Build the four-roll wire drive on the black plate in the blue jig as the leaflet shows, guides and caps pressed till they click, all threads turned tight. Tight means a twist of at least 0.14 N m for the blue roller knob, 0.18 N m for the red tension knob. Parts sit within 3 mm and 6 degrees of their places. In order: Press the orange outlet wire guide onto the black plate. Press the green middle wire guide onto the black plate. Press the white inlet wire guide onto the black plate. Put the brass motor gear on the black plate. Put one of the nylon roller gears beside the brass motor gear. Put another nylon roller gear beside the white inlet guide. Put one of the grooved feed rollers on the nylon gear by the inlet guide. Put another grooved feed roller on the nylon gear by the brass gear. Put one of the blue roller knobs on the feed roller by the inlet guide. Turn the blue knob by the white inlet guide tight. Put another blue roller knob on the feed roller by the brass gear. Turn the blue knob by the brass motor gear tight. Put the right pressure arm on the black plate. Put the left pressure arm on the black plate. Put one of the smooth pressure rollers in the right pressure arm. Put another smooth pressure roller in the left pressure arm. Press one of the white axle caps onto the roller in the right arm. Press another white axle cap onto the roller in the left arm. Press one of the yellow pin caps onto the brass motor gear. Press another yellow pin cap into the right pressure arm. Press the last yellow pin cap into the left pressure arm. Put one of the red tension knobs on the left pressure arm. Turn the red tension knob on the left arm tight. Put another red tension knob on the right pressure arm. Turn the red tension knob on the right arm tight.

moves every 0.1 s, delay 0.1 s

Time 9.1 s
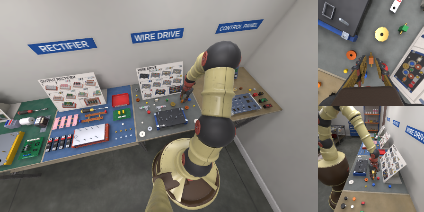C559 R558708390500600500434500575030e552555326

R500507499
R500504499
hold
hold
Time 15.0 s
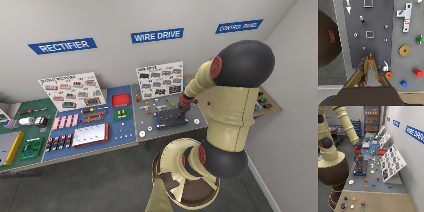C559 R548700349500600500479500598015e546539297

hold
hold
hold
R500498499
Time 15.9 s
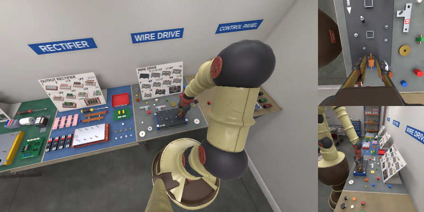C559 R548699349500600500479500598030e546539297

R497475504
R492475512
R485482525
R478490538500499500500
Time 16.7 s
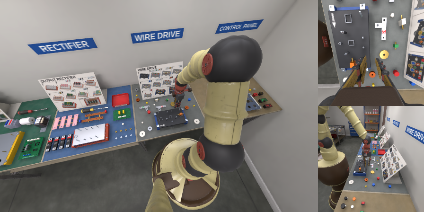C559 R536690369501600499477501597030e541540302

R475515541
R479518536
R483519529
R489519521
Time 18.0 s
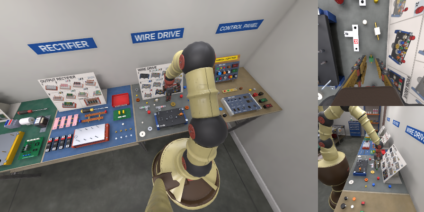C559 R522704393500600500475500597030e533555325

R502513500
R502516500500499500500
R501514500
R501509499
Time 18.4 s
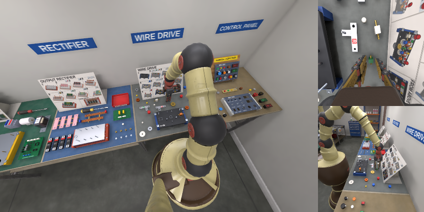C559 R522709394500600500474500597030e533558328

R501505498
hold
hold
R500499499
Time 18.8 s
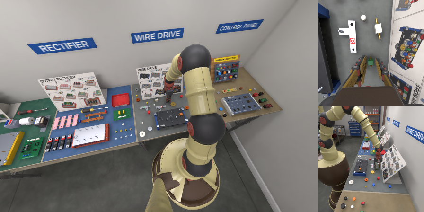C559 R522712393501600500474500597030e533560329

hold
hold
hold
R501498499500500501478
hold
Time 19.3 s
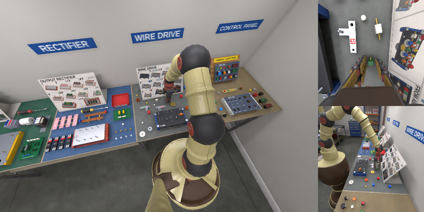C559 R522713393501600500474500597030e532560329

hold
hold
hold
hold
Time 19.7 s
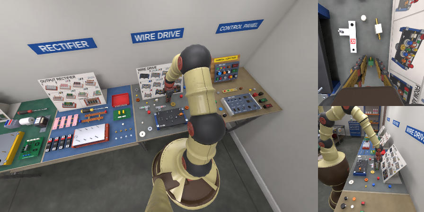C559 R522712393500600500474500597025e533560329

hold
hold
hold
hold
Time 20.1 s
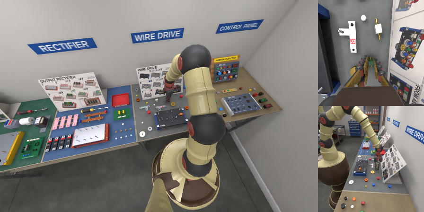C559 R522712393500600500474500597015e533560329

hold
hold
R501487497
R502475491
R503467479501501500500
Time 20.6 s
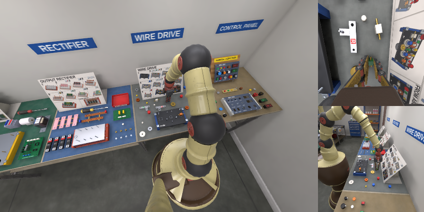C560 R522711393500600500474500597015e533559328

R504468465
R505471455500502500500
R505475451
R505480450498502500500
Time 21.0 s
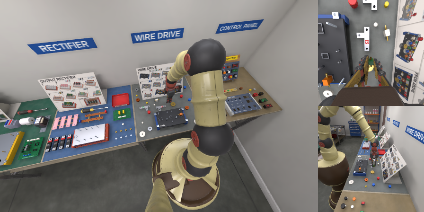C559 R523698381500600502476498597015e535547314

R506483449
R506488449499502500500
R506493451
R505499457
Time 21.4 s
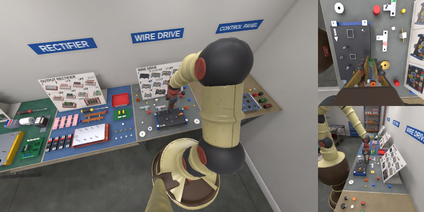C559 R525691360500600502478498598015e537538297

R504504466
R503509478498501500500e498499503
R502512488e498502511
R501511495e498504512
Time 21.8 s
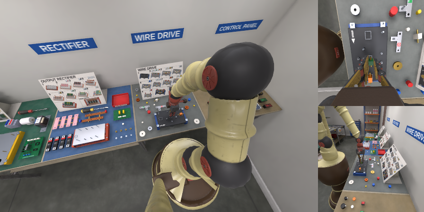C559 R526693346500600501479499598015e538536290

R501507497e498505507
R501502498e499502504
R502500498e499502504
Re499502504
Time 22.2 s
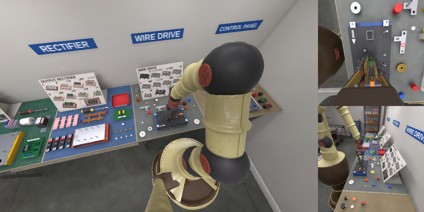C559 R527698344500600500480500598015e537538292

R501499500
hold
hold
R501502500
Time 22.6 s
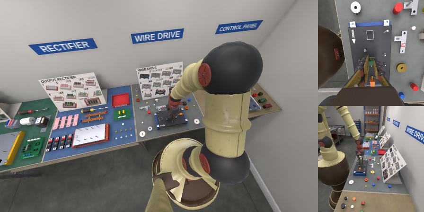C559 R527698344500600500480500598015e537538293

R502506501
R502508501
R501507500
R501506499
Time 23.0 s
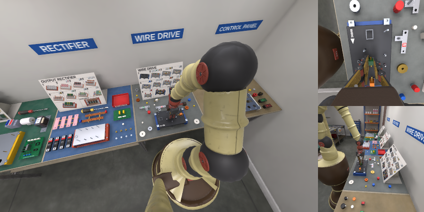C559 R527700345500600499480501598015e537539296

R501508500
hold
hold
R501505500
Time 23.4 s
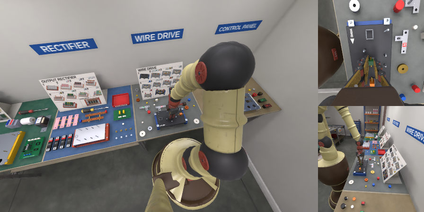C559 R527701346500600500480500598015e537540298

R501502500
R501499500
R501498500
R501497500
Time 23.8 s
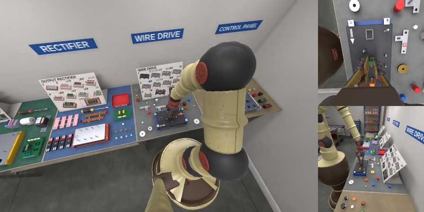C559 R527700345500600500480500598015e537539296

hold
hold
R501498499
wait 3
R501498499500500500515
hold
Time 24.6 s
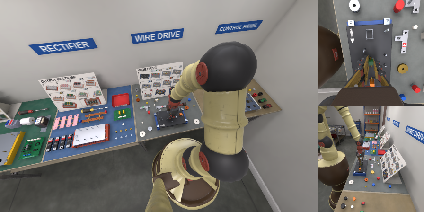C559 R527700345500600500480500598015e537539295

hold
hold
hold
hold
hold
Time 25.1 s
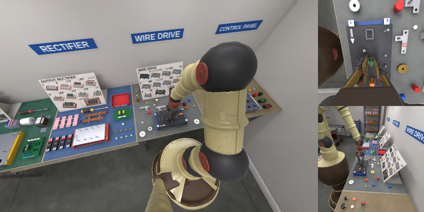C559 R527700345500600500480500598026e537539295

hold
R501495499
R501483500
R498475504501499500500
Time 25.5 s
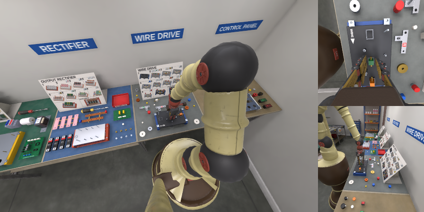C559 R527699344500600500480500598030e537539295

R493476512501498500500
R485484524500497500500
R477493537499495500500
R471501546499492500500
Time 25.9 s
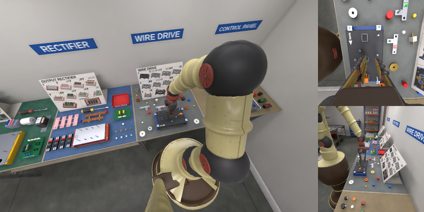C559 R522691353500600501476500597030e537536292

R470507548500491500500
R470510546501491501500
R471511545501491501500
R473512544501491501500
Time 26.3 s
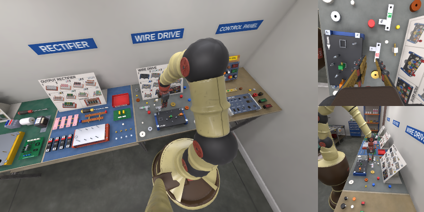C559 R510695372501600499464501593030e530543306

R475514541501492501500
R478515535501494501500
R483514528502496501500
R488511520
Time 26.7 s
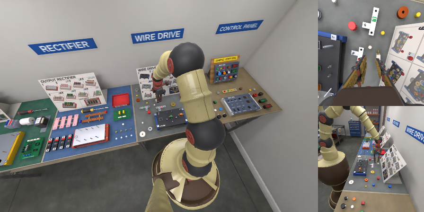C559 R499701388501600499455501589030e523553320

R494508511
R498504505
R500501501
R501499500
